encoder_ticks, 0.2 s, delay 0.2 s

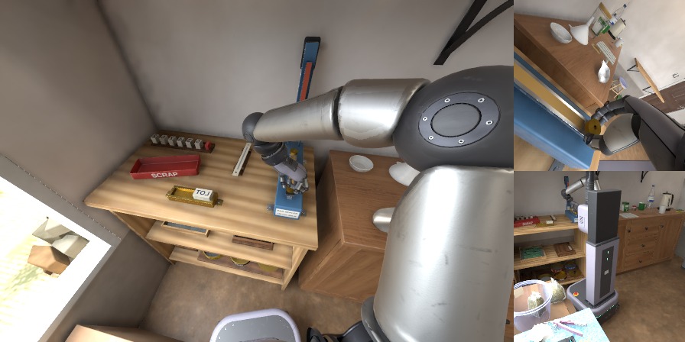R joints 148 11 30 100 -43 -94 158, 424 -143 900, 0 0 -100, -46 -89 0, 21, tips 13 23 104, 20 56 105, 5 56 105, -8 34 51. Torso joints 608. Base. Head -7 46. Camera 131 -10 1282, 69 -8 -72, -12 -99 0
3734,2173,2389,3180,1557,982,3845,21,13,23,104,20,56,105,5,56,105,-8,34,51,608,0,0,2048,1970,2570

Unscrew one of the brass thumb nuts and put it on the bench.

3840,2277,2435,3414,1270,1164,3532,6,14,38,99,19,49,103,5,49,102,-8,34,49,607,0,0,2048,1971,2570
